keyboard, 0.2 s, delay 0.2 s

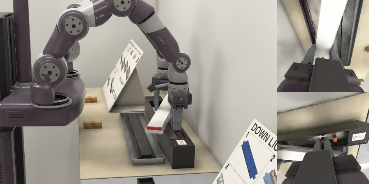R 134 492 1432, -1 100 0, 13 0 -99, 13. L 103 477 1590, -1 100 1, -98 -1 21, 49. Base. Camera 1430, 0 25 97, 100 -1 0

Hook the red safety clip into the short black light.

R> f4 x13 L> x10
